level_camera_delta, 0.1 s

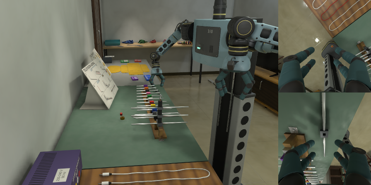R 134 522 1675, 7 94 -33, 98 0 20, 49, tips 18 -32 131, 19 33 131, -19 33 131, -19 -33 131. L 324 265 748, 2 100 0, -82 2 57, 50, tips 19 33 131, 19 -33 131, -19 -33 131, -19 33 131. Base. Camera 579, 0 33 94, 100 1 0

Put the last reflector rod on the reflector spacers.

R500500500500500500501t500500500i500500500m500500500r500500500 L500500500500500500499t500501500i500500500m500500500r500500500 B500500500
